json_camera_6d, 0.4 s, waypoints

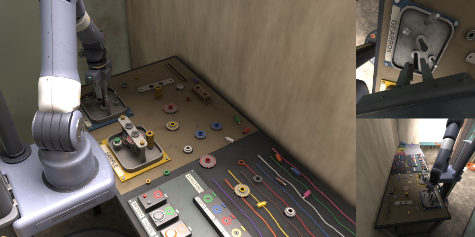R -290 -99 1374, -1 75 67, 39 -61 69, 24. Base. Camera 939, 1 -75 -67
{"arm": {"position": [-0.290, -0.099, 1.374], "rotation": [-0.921, -0.269, 0.281, 0.389, -0.609, 0.691], "gripper": 0.024}, "base": [0.000, 0.000, 0.000]}

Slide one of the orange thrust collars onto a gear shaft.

{"arm": {"position": [-0.290, -0.129, 1.347], "rotation": [-0.922, -0.266, 0.280, 0.386, -0.617, 0.686], "gripper": 0.024}, "base": [0.001, 0.000, 0.000]}
